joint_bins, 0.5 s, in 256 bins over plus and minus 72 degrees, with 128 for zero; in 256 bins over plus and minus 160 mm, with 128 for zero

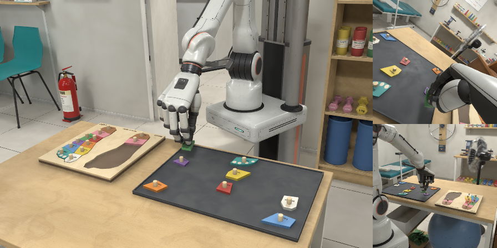R joints -24 -2 126 -5 23 -6, 530 233 80, 0 1 -100, 92 40 0, 1, tips 22 54 177, 34 77 178, 9 74 179, -14 58 88, -30 57 80. Torso joints 348. Camera 1140 1083 588, -53 -74 -40, -80 60 -4

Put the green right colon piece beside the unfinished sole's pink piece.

153 137 118 157 130 86 0 128 128 128 128 128 128 128 128 128 128 128 128 128 128 128 128
